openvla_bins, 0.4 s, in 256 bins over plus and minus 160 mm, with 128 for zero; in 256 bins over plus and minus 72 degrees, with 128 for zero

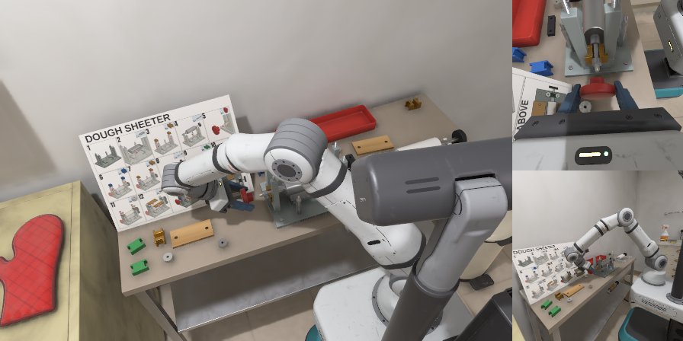R -28 79 1093, 75 25 61, 29 71 -64, 56. Base. Camera 1697, -10 -65 -75

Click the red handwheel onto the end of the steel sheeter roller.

134 131 131 128 128 128 108 128 128 128
